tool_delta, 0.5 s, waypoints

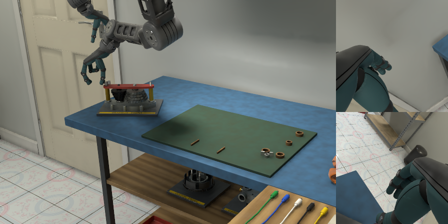R -315 554 1705, 1 100 -1, -98 1 19, 37, tips 21 20 125, 24 72 125, 6 73 125, -10 41 66. L -322 461 2058, 0 100 1, -70 1 -72, 96, tips 15 12 123, 21 -106 124, 4 -106 125, -13 -107 122. Base. Camera 1473, -2 38 92, 100 5 0

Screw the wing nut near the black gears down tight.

R488466500499500508496t491504498i500500500m500500500r500500500 L500499500 B500500500
